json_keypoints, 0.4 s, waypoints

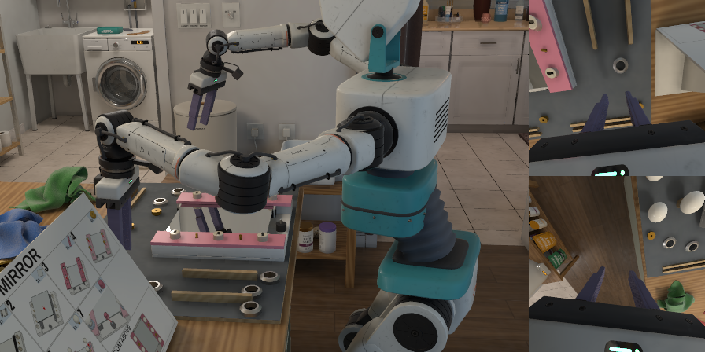R 674 -153 173, 32 -2 -95, 7 100 0, 56. L 471 488 91, 6 2 -100, -34 94 0, 40. Base. Camera -273 1343 651, 41 -84 -35, -90 -43 -2
{"right": {"points": [634.9, -150.4, 287.0, 671.1, -190.9, 173.4, 676.2, -115.0, 173.5]}, "left": {"points": [463.0, 485.7, 210.4, 460.4, 516.8, 90.7, 481.0, 460.1, 90.7]}, "base": [0.0, 0.0, 0.000]}

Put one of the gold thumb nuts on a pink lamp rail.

{"right": {"points": [634.9, -150.4, 287.0, 671.1, -190.9, 173.4, 676.1, -115.0, 173.4]}, "left": {"points": [494.7, 532.0, 207.1, 474.2, 555.9, 87.5, 525.9, 524.7, 87.6]}}
